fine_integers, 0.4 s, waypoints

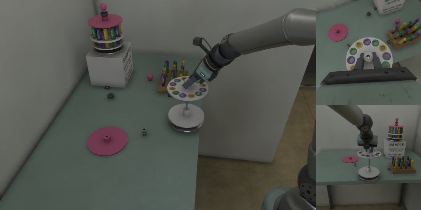R 411 -372 190, 60 -16 -78, -26 -96 0, 24. Base. Camera 378 486 767, 13 -77 -62, -99 -15 -2
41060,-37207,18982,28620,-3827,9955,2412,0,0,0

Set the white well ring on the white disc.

40910,-37134,15125,28422,-3772,10273,1631,-2,2,0
